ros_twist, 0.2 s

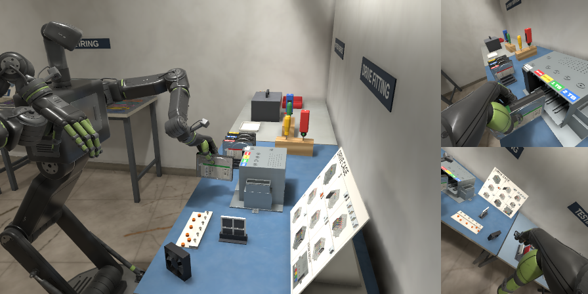R 311 -368 379, 0 0 -100, 100 0 0, 96, tips 15 -12 123, 21 106 124, 4 106 125, -13 107 122, -28 104 102. L 534 127 149, 40 1 -91, -13 -99 -7, 14, tips 16 -32 124, 22 -61 126, 4 -60 125, -12 -58 122, -28 -57 109. Base. Camera 828 -1040 676, -21 91 -37, 98 21 -3

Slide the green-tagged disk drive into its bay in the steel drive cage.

right_twist: {linear: {x: -0.001, y: 0.002, z: 0.000}, angular: {x: 0.00, y: 0.00, z: 0.00}}
right_gripper: {position: 0.096}
right_thumb: {thumb_x: 0.000, thumb_y: 0.000, thumb_z: 0.000}
right_index: {index_x: 0.000, index_y: 0.000, index_z: 0.000}
right_middle: {middle_x: 0.000, middle_y: 0.000, middle_z: 0.000}
right_ring: {ring_x: 0.000, ring_y: 0.000, ring_z: 0.000}
right_little: {little_x: 0.000, little_y: 0.000, little_z: 0.000}
left_twist: {linear: {x: 0.021, y: -0.002, z: -0.008}, angular: {x: 0.02, y: 0.02, z: -0.03}}
left_gripper: {position: 0.000}
left_thumb: {thumb_x: 0.000, thumb_y: 0.000, thumb_z: 0.000}
left_index: {index_x: 0.000, index_y: 0.000, index_z: 0.000}
left_middle: {middle_x: 0.000, middle_y: 0.000, middle_z: 0.000}
left_ring: {ring_x: 0.000, ring_y: 0.000, ring_z: 0.000}
left_little: {little_x: 0.000, little_y: 0.000, little_z: 0.000}
cmd_vel: {linear: {x: 0.000, y: 0.000}, angular: {z: 0.00}}
